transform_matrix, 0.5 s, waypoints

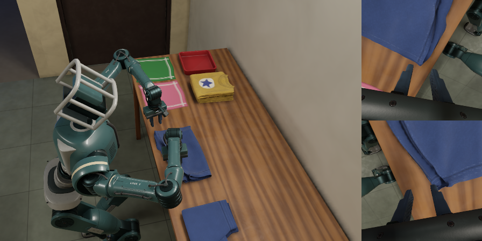R 403 -113 98, 6 0 -100, 100 -7 6, 35. L 374 173 99, 6 2 -100, -97 -22 -6, 34. Base. Camera 113 -1056 1384, 22 67 -71, 97 -26 5
right matrix: 0.068 0.996 0.064 0.403 0.998 -0.068 -0.002 -0.113 0.003 0.064 -0.998 0.098; gripper: 0.035
left matrix: 0.221 -0.974 0.056 0.374 -0.975 -0.220 0.019 0.173 -0.006 -0.059 -0.998 0.099; gripper: 0.034
base: 0.000 0.000 0.000

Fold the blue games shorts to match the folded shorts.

right matrix: 0.267 0.962 0.057 0.398 0.964 -0.267 -0.005 -0.105 0.010 0.057 -0.998 0.103; gripper: 0.042
left matrix: 0.414 -0.910 0.030 0.415 -0.910 -0.413 0.045 0.171 -0.029 -0.046 -0.999 0.109; gripper: 0.038
